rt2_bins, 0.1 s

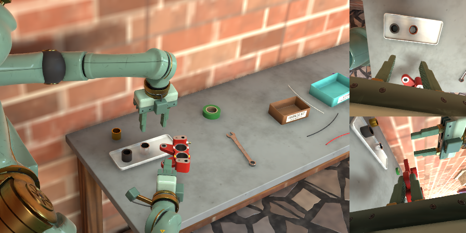R 533 29 125, 58 81 0, 0 0 100, 12. L 567 161 165, 2 10 -99, 99 -16 0, 52. Camera -76 -835 1071, 47 65 -59, 83 -55 6

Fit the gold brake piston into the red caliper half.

0 128 128 128 128 128 128 254 125 146 117 134 130 150 135
